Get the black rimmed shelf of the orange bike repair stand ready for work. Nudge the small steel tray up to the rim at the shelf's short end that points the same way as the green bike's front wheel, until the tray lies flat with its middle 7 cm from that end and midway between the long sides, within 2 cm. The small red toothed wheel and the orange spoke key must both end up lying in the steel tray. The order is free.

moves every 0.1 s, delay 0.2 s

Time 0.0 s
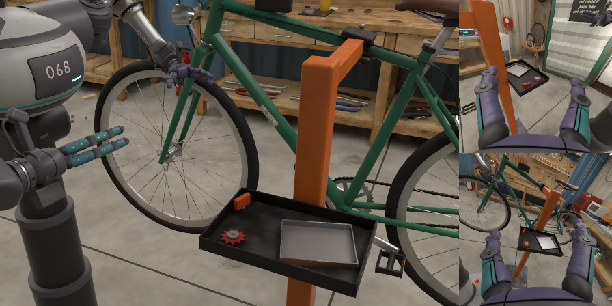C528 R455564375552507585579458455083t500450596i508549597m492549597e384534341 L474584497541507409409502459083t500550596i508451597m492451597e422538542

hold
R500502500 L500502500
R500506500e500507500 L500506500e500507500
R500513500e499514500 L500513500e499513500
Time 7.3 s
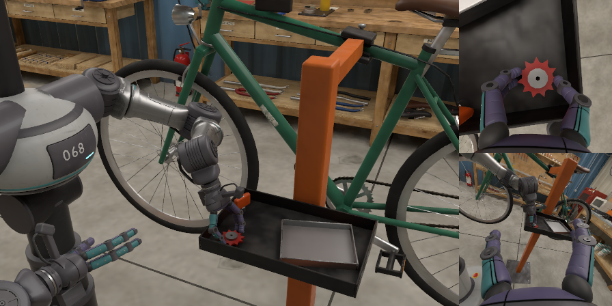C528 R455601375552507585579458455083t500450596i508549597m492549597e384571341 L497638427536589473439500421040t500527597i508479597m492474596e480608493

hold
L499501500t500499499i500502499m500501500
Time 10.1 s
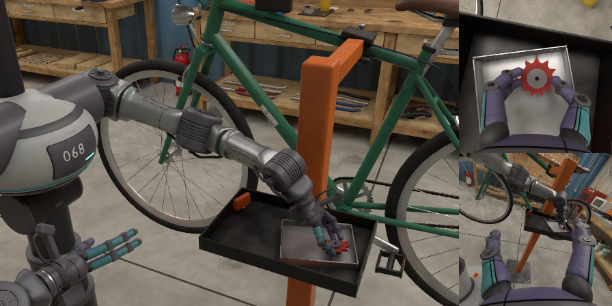C528 R455601375552507585579458455083t500450596i508549597m492549597e384571341 L546637417556580479466500406034t500524596i508480597m492479596e481600464

L500500500t500488498i500513497m500506499
Lt500486497i500514496m500508499
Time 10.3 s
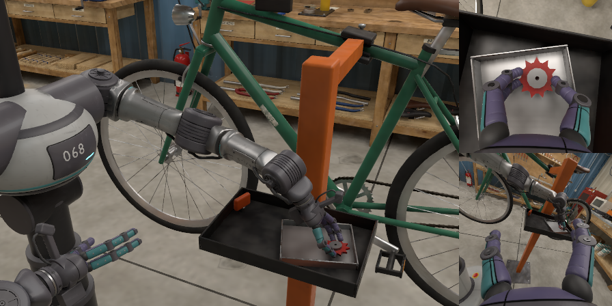C528 R455601375552507585579458455083t500450596i508549597m492549597e384571341 L546637417556580479466500406034t500525596i508480597m492478596e481600464

Lt500485497i500515496
Lt500490499i500510498m500505500
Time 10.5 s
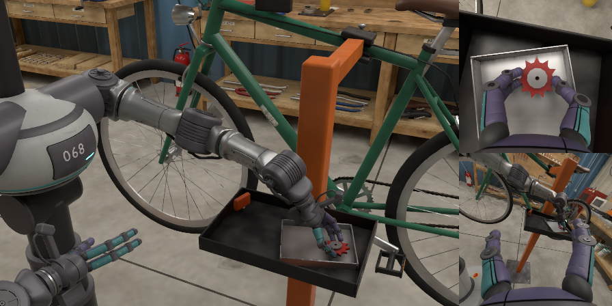C528 R455601375552507585579458455083t500450596i508549597m492549597e384571341 L546637417556580479466500406034t500525596i508480597m492479596e480600464

L500501500t500497500i500503500m500502500
Lt500501500i500499500m500499500
hold
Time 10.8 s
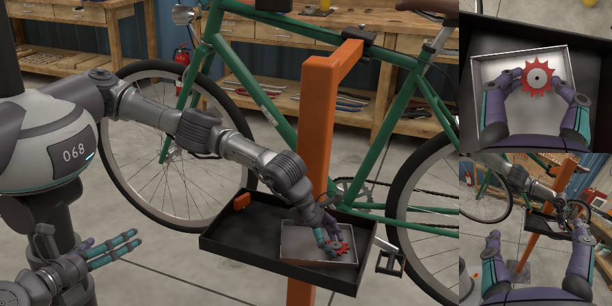C528 R455601375552507585579458455083t500450596i508549597m492549597e384571341 L546637417556580479466500406035t500525596i508479597m492478596e480600464

L500501500t500501500m500499500
Li500499500m500498500
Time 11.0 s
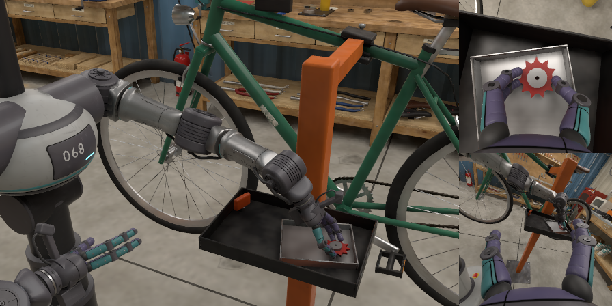C528 R455601375552507585579458455083t500450596i508549597m492549597e384571341 L546637417556580479466500406037t500526596i508478598m492478596e480600463

Lt500503500i500497500m500496501
L500499500t500507500i500492500m500491501
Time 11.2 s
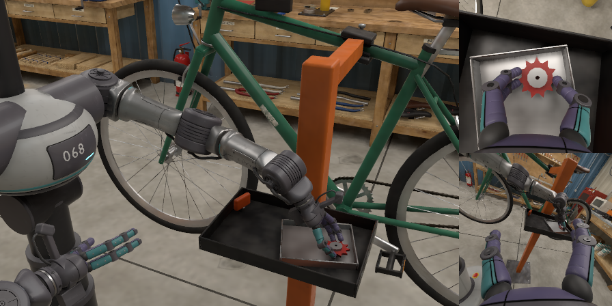C528 R455601375552507585579458455083t500450596i508549597m492549597e384571341 L546637417556580479466500406038t500527596i508478597m492478596e480600463

L500497501t500508500i500490500m500487501
L498491502t500505500i500492499m500487500
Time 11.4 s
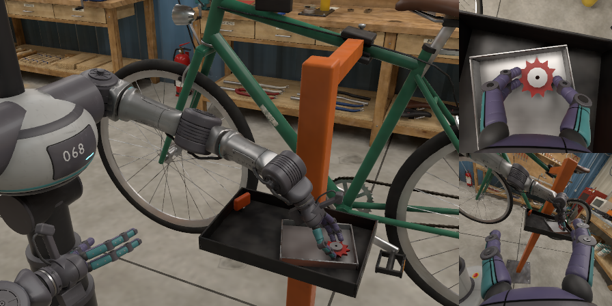C528 R455601375552507585579458455083t500450596i508549597m492549597e384571341 L546637417556580479466500406040t500528596i508477597m492477596e480599463

L495482504t500501500m500495500
L490473508501503501500m500501500
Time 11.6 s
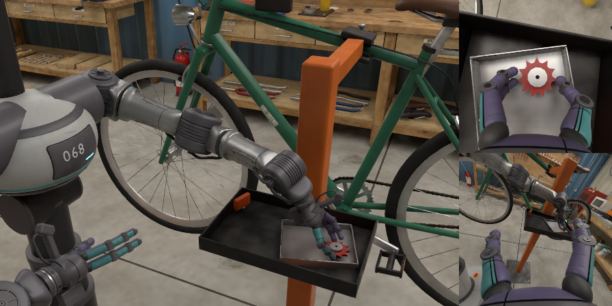C528 R455601375552507585579458455083t500450596i508549597m492549597e384571341 L546637417556580479466500406052t500533596i508471598m492469597e481599465

L484468513503505502500i500499500
L476476519504508503500e505500535
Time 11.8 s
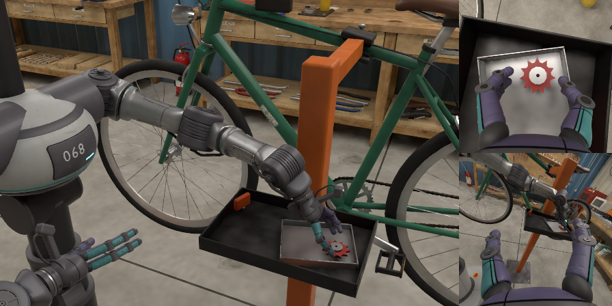C528 R455601375552507585579458455083t500450596i508549597m492549597e384571341 L544632418556580479465500406056t500534596i508468597m492465597e483598470

L470487524505511503500e502506539
L468494526505512504500
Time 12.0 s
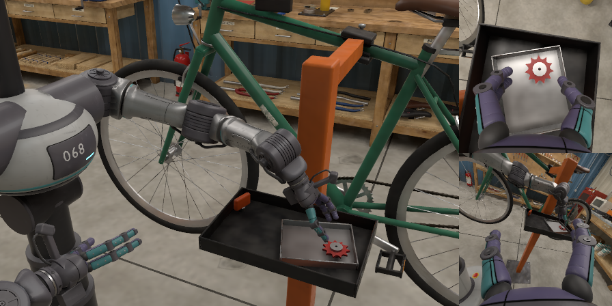C528 R455601375552507585579458455083t500450596i508549597m492549597e384571341 L540625422554582479461502408055t500533596i508468597m492467597e484598477

L468498526505512504500
L468500526505513504500
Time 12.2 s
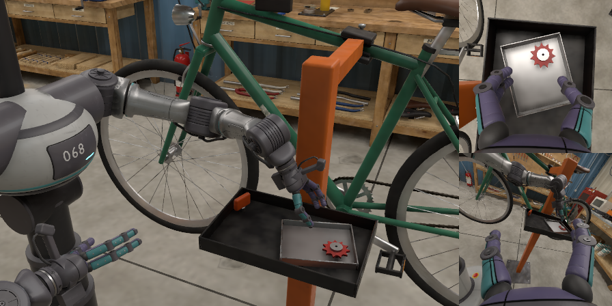C528 R455601375552507585579458455083t500450596i508549597m492549597e384571341 L533623427550584477453504412054t500533596i508467597m492468597e484599486

L468501526504513504500
L468501525504513504500
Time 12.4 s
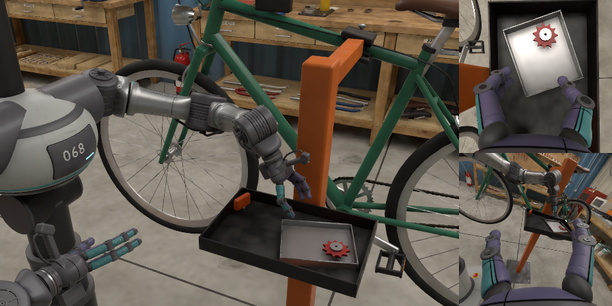C528 R455601375552507585579458455083t500450596i508549597m492549597e384571341 L526623433545586476445506417054t500533596i508467597m492468597e483599494

L467501525504513504500e490499530
L467500526503512504500e487499532
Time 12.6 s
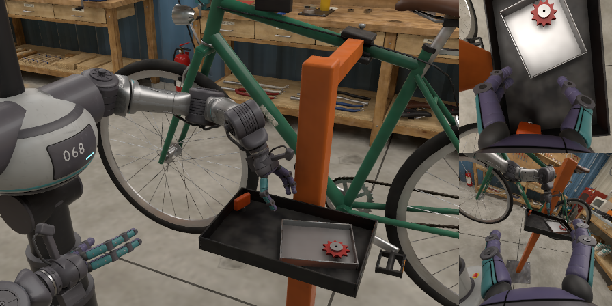C528 R455601375552507585579458455083t500450596i508549597m492549597e384571341 L519623439540588474437507423054t500533596i508467597m492468597e481598501

L469500525503510504500
L476500520502508503500
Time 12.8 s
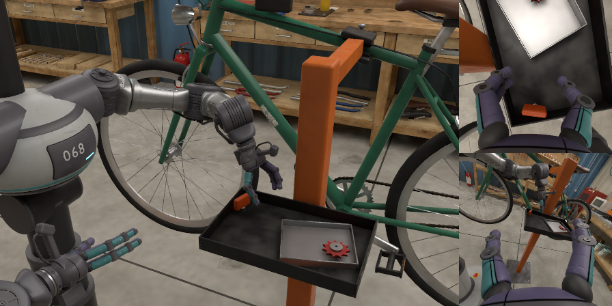C528 R455601375552507585579458455083t500450596i508549597m492549597e384571341 L511624444535590473429507430054t500533596i508467597m492468597e478598508

L483500513501505502500
L491500507500503501500
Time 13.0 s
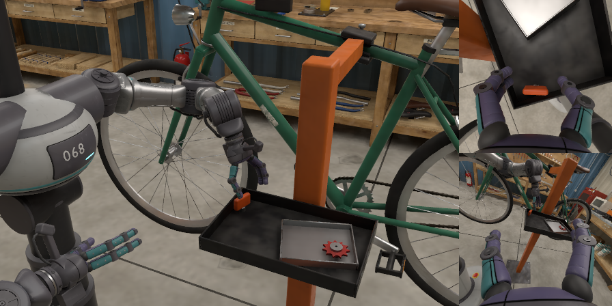C528 R455601375552507585579458455083t500450596i508549597m492549597e384571341 L505624449531591473424506435054t500533596i508467597m492468597e475597514

L498500502500501500500
L500500500
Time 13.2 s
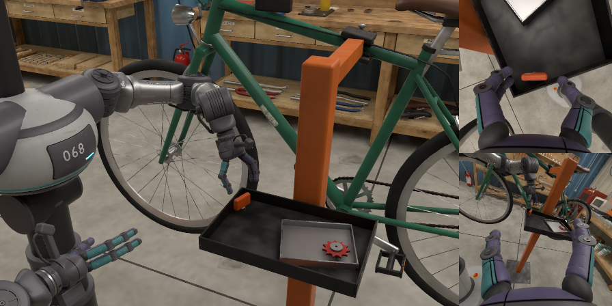C528 R455601375552507585579458455083t500450596i508549597m492549597e384571341 L502624452529591472422506437054t500533596i508467597m492468597e474596516

hold
L500501500
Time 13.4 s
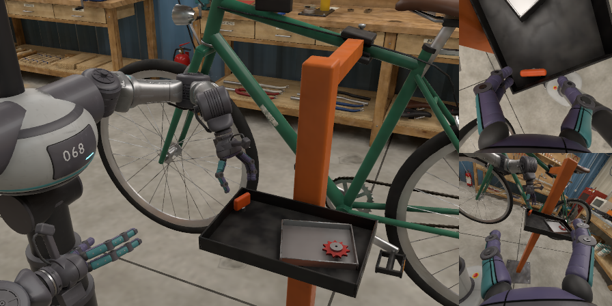C528 R455601375552507585579458455083t500450596i508549597m492549597e384571341 L502624452529591472422506438054t500533596i508467597m492468597e474596516

L502508499
L504515498
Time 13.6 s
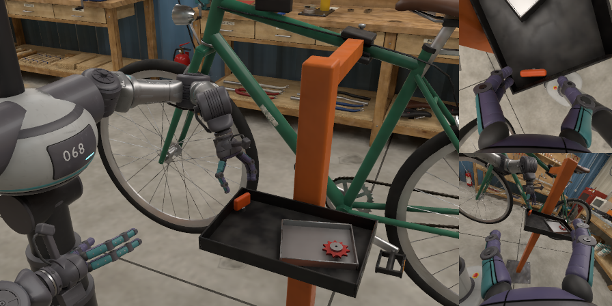C528 R455601375552507585579458455083t500450596i508549597m492549597e384571341 L502624452529591472422506438054t500533596i508467597m492468597e474596516

L504517498
L502517499500501500500
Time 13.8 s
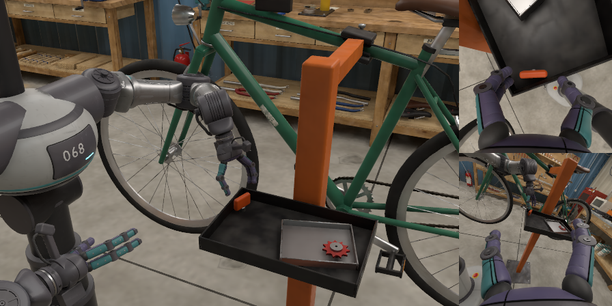C528 R455601375552507585579458455083t500450596i508549597m492549597e384571341 L503627451529591472422506438054t500533596i508467597m492468597e474597516

L500513500
L500508500
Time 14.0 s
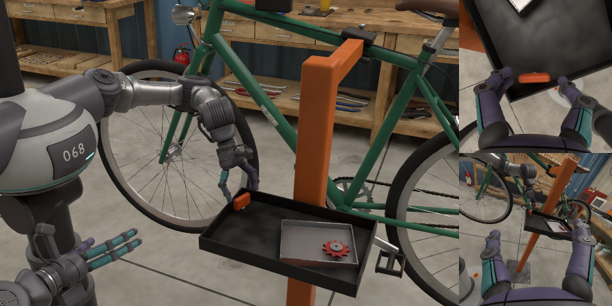C528 R455601375552507585579458455083t500450596i508549597m492549597e384571341 L503631451529591472422506438054t500533596i508467597m492468597e474598516

hold
L500501500
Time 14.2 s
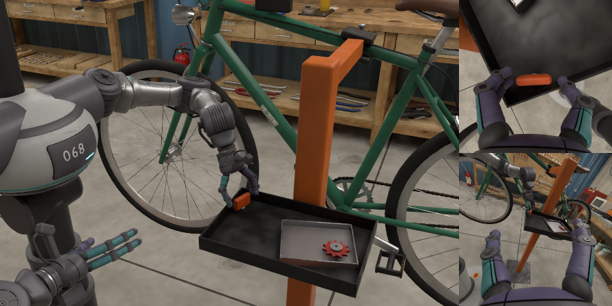C528 R455601375552507585579458455083t500450596i508549597m492549597e384571341 L503633451529591472421506439054t500533596i508467597m492468597e473599516

hold
hold
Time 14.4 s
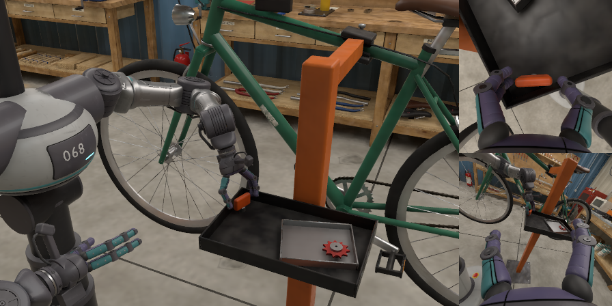C528 R455601375552507585579458455083t500450596i508549597m492549597e384571341 L503633451529591472421506439054t500533596i508467597m492468597e473599516

L500499500t500499500i500502500m500501500
L500498500t500496500i500505500m500505500
Lt500492500i500508500m500508500
Lt500490500m500510500
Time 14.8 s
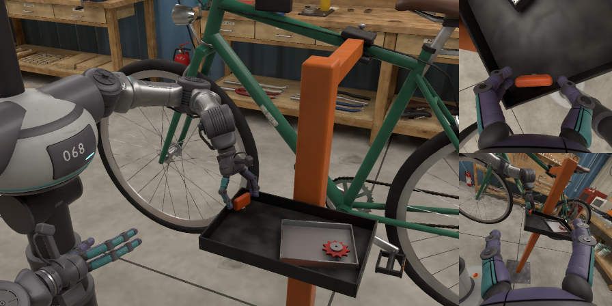C528 R455601375552507585579458455083t500450596i508549597m492549597e384571341 L503633451529591472421506438054t500533596i508468597m492468597e473599516

Lt500497500i500503500m500502500
L500498500t500505500
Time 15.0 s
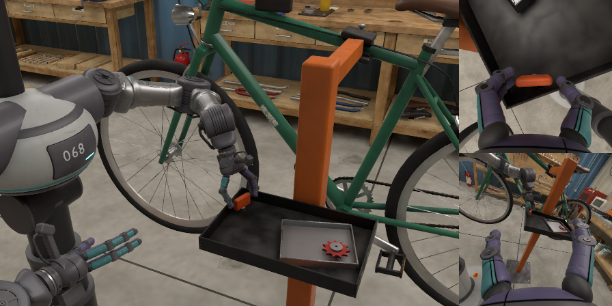C528 R455601375552507585579458455083t500450596i508549597m492549597e384571341 L503633451529591472421506438044t500528596i508473597m492473597e473599516

L500489500i500503500
L501480499t500496500m500503500
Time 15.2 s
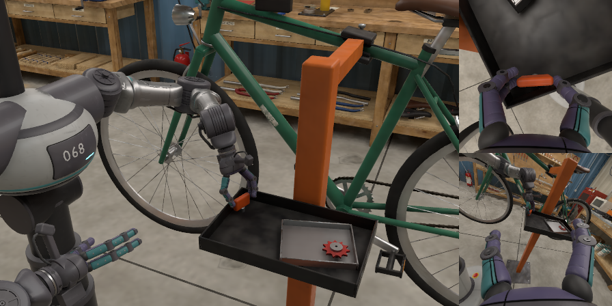C528 R455601375552507585579458455083t500450596i508549597m492549597e384571341 L503633451529591472421506438042t500527596i508475597m492474597e473599516

L504477496t500489498i500506499m500506499e505497494
L507479494t500499500i500501500m500501500
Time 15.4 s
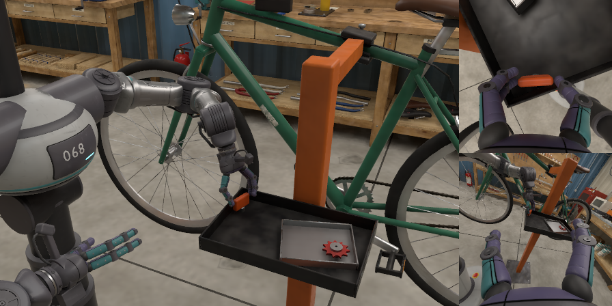C528 R455601375552507585579458455083t500450596i508549597m492549597e384571341 L503630451529591472421506438045t500531596i508475597m492473597e474597515

L505487495t500500499i500501500m500503500
Lt500499500
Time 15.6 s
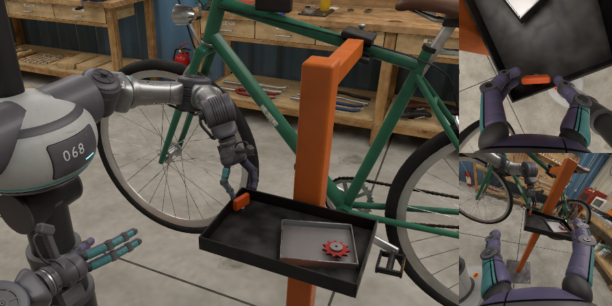C528 R455601375552507585579458455083t500450596i508549597m492549597e384571341 L504625450529591472421506438035t500524596i508478596m492477597e476597513

Lt500494500i500503500m500503500
Lt500499500i500501500m500501500
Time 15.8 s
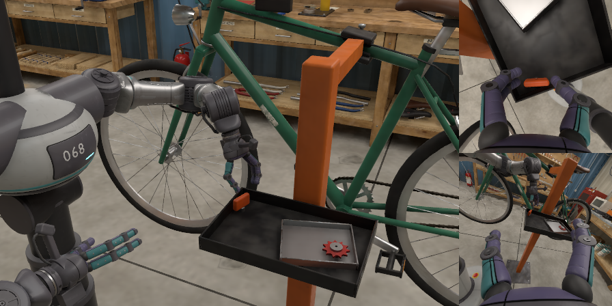C528 R455601375552507585579458455083t500450596i508549597m492549597e384571341 L505623449529591472421506438037t500526596i508478597m492477597e476597512

Lt500502500i500497500m500497500
L499500502t500507500i500492500m500493500
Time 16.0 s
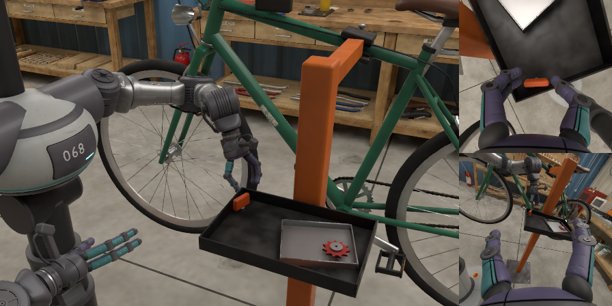C528 R455601375552507585579458455083t500450596i508549597m492549597e384571341 L505623449529591472421506438032t500522596i508479597m492478597e476597512

L497500503t500509500i500489500m500490500
L496500503t500508500i500491500
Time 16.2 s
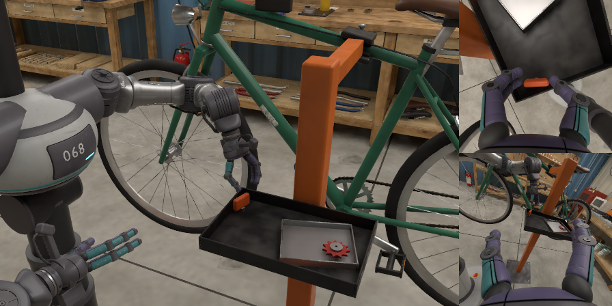C528 R455601375552507585579458455083t500450596i508549597m492549597e384571341 L505623449529591472421506438035t500524596i508478597m492477597e476596513

L497500503
L497501502
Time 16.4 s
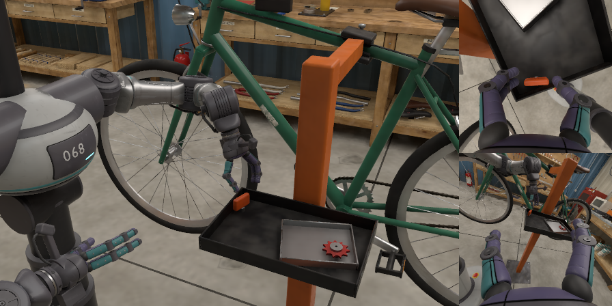C528 R455601375552507585579458455083t500450596i508549597m492549597e384571341 L505623450529591472421506438046t500529596i508472597m492472597e475596514

L496501502500499500500
L496501503m500499500
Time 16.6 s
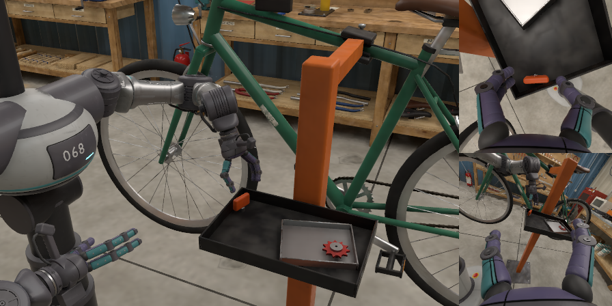C528 R455601375552507585579458455083t500450596i508549597m492549597e384571341 L504623450529591472421506438052t500532596i508469597m492469597e475596514

L497501503
L497501503
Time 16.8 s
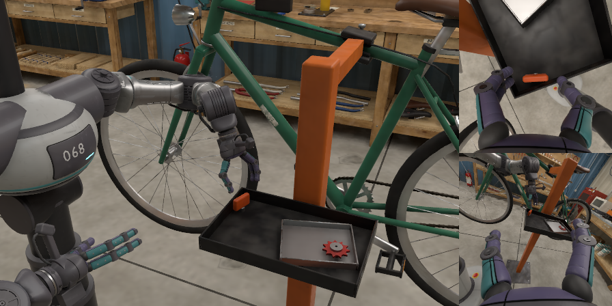C528 R455601375552507585579458455083t500450596i508549597m492549597e384571341 L503623451529591472422506438053t500533596i508468597m492468597e475596515

L497501502
L498500501
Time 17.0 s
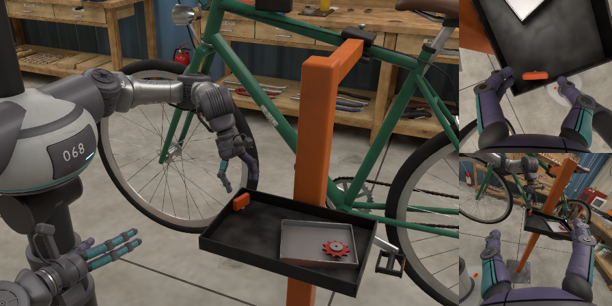C528 R455601375552507585579458455083t500450596i508549597m492549597e384571341 L503623451529591472422506438053t500533596i508468597m492468597e474596516

hold
hold
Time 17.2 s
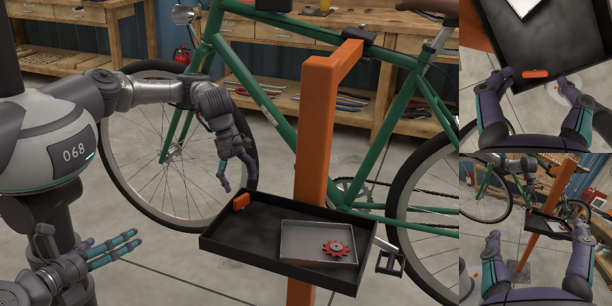C528 R455601375552507585579458455083t500450596i508549597m492549597e384571341 L502624452529591472422506438053t500533596i508468597m492468597e474596516

L501508499
L503516498
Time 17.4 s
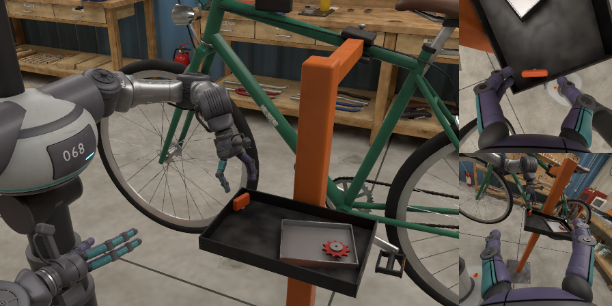C528 R455601375552507585579458455083t500450596i508549597m492549597e384571341 L502624452529591472422506438053t500533596i508468597m492468597e474596516

L503518498
L501517499
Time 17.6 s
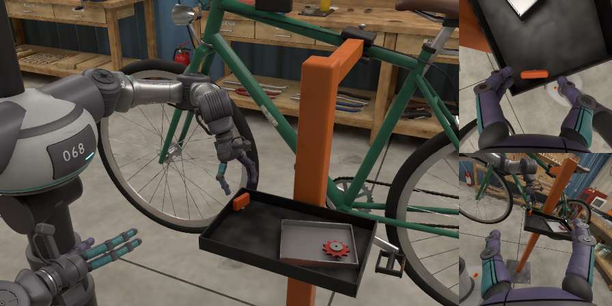C528 R455601375552507585579458455083t500450596i508549597m492549597e384571341 L502627451529591472422506438053t500533596i508468597m492468597e474597516

L500513499
L500508500
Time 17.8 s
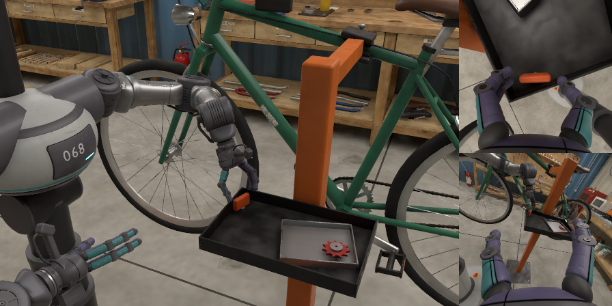C528 R455601375552507585579458455083t500450596i508549597m492549597e384571341 L503631451529592472422506438053t500533596i508468597m492468597e474598516

hold
L500501500
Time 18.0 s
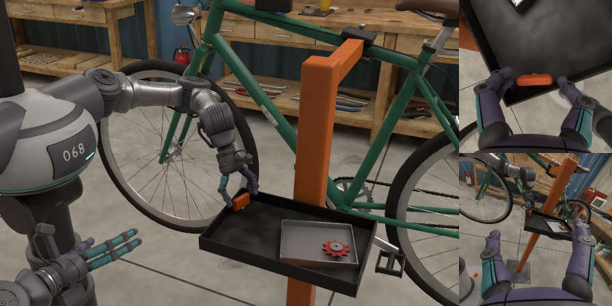C528 R455601375552507585579458455083t500450596i508549597m492549597e384571341 L503633451529591472422506438053t500533596i508468597m492468597e473599516

L500500500
hold
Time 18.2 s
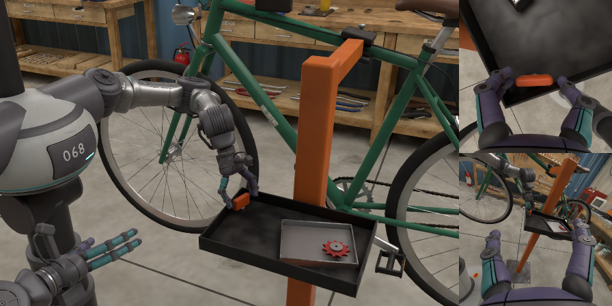C528 R455601375552507585579458455083t500450596i508549597m492549597e384571341 L503633451529591472422506438053t500533596i508468597m492468597e473599516

Lt500498500i500502500m500501500
L500499500t500495500i500505500m500505500
L500498500t500491500i500509500m500508500
Lt500491500i500505500m500510500
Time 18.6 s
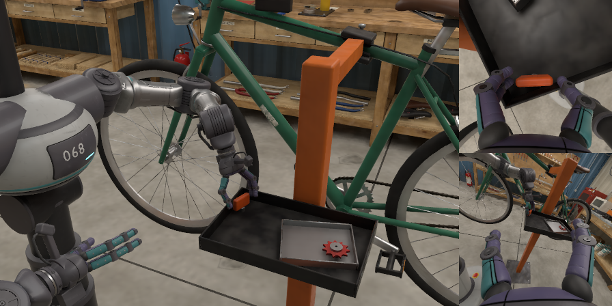C528 R455601375552507585579458455083t500450596i508549597m492549597e384571341 L503633451529591472422506438051t500531596i508470597m492469597e473599516

Lt500498500i500505500m500505500
Lt500499500i500501500m500501500
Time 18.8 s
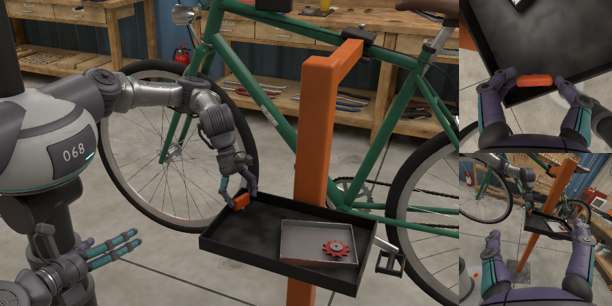C528 R455601375552507585579458455083t500450596i508549597m492549597e384571341 L503633451529591472422506438041t500526596i508474597m492473597e473599516

L500498500t500495499i500504499m500504499
L500490500t500489498i500507499m500508499
